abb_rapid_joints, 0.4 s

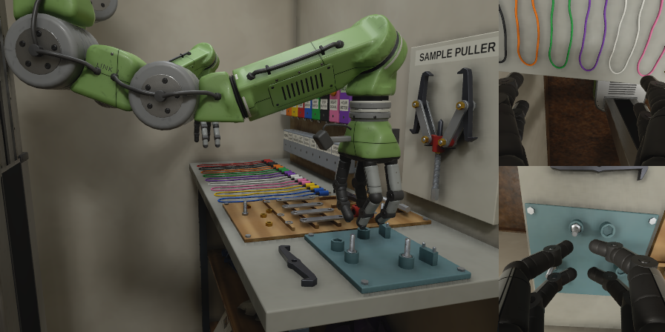R joints 18 -6 64 52 126 140 16, 502 -338 72, 0 0 -100, -3 100 0, 17, tips 18 -17 146, 18 16 147, -18 14 146, -18 -14 146. L joints 27 -36 89 62 64 -152 127, 393 355 119, 0 0 -100, 0 -100 0, 126, tips 18 74 147, 18 -74 147, -18 -74 147, -18 74 147. Torso joints 769. Base. Camera 153 -828 259, 30 94 -18, 95 -31 -1
T_ROB_R: MoveAbsJ [18.4,-6.5,63.8,51.6,126.5,139.5,16.1], vmax, fine, tool0;
T_ROB_R: g_MoveTo 16.8;
T_ROB_R: Set_thumb [18.3,-16.7,146.3];
T_ROB_R: Set_index [18.4,16.0,146.5];
T_ROB_R: Set_middle [-18.4,14.2,146.1];
T_ROB_R: Set_ring [-18.4,-14.3,146.1];
T_ROB_L: MoveAbsJ [26.8,-36.1,88.7,61.9,63.6,-152.2,126.9], vmax, fine, tool0;
T_ROB_L: g_MoveTo 126.1;
T_ROB_L: Set_thumb [18.4,74.0,146.6];
T_ROB_L: Set_index [18.4,-74.1,146.5];
T_ROB_L: Set_middle [-18.4,-74.1,146.5];
T_ROB_L: Set_ring [-18.4,74.1,146.5];
Set_torso [769.1];
Set_base [0.0,0.0,0.0];

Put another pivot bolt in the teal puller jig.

T_ROB_R: MoveAbsJ [6.3,9.9,55.5,38.2,132.6,130.5,1.6], vmax, fine, tool0;
T_ROB_R: g_MoveTo 19.2;
T_ROB_R: Set_thumb [18.3,-17.2,146.3];
T_ROB_R: Set_index [18.4,17.0,146.6];
T_ROB_R: Set_middle [-18.4,18.1,146.9];
T_ROB_R: Set_ring [-18.4,-18.1,146.9];
T_ROB_L: MoveAbsJ [26.8,-36.0,88.0,62.2,63.3,-151.8,126.5], vmax, fine, tool0;
Set_torso [771.3];
